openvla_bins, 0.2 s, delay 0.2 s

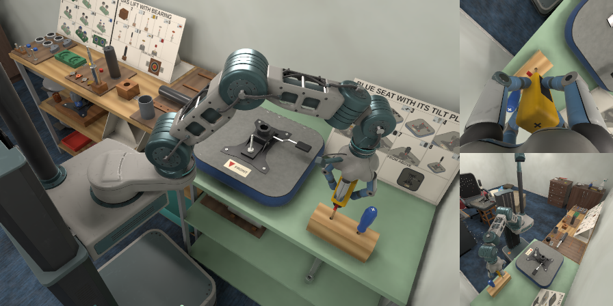R 309 100 899, 0 68 74, 57 -61 56, 35, tips 0 -26 156, 27 0 156, 0 27 157, -27 0 156. Base. Camera 921, 2 -69 -72

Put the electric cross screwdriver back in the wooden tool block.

128 134 135 128 128 128 32 128 128 128 128 128 128 128 128 128 128 128 128 128 128 128
